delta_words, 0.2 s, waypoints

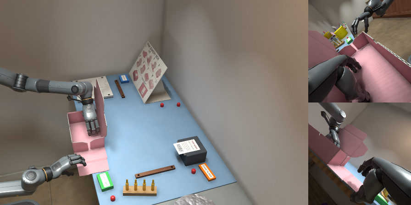R -321 1165 1016, 56 73 41, 58 -69 44, 63, tips 16 7 124, 27 86 125, 6 87 125, -16 86 121. L -307 1181 1309, 2 100 1, -38 0 93, 69, tips 17 -4 124, 28 -90 125, 6 -89 124, -17 -91 121. Base. Camera 2059, 2 60 80, 100 -4 0

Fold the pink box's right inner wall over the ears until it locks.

R right 2 down 19 away 2 tipaway 1 tipright 1 open 1t500500500i500501500m500500500r500500500 L left 1 down 12 away 3 tipleft 1 open 2t500501500i500499500m500499501r500500500 B500500500
